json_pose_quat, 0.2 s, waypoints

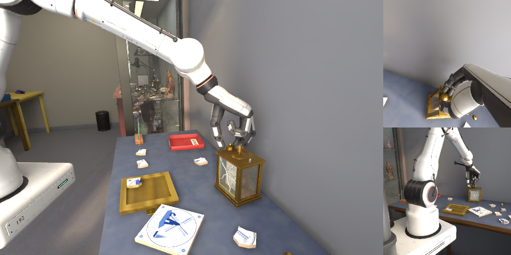R 727 164 159, -1 1 -100, 100 7 -1, 26, tips 21 43 177, 33 90 179, 9 90 178, -14 57 93, -31 56 84. Base. Camera 627 -439 398, -4 95 -30, 100 4 -1
{"arm": {"position": [0.727, 0.164, 0.159], "rotation": [0.010, -0.683, -0.731, -0.001], "gripper": 0.026, "thumb": [0.021, 0.043, 0.177], "index": [0.033, 0.090, 0.179], "middle": [0.009, 0.090, 0.178], "ring": [-0.014, 0.057, 0.093], "little": [-0.031, 0.056, 0.084]}, "base": [0.000, 0.000, 0.000]}

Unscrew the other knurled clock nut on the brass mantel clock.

{"arm": {"rotation": [0.004, -0.749, -0.662, 0.001], "thumb": [0.021, 0.042, 0.177], "middle": [0.009, 0.091, 0.178], "little": [-0.030, 0.056, 0.084]}}
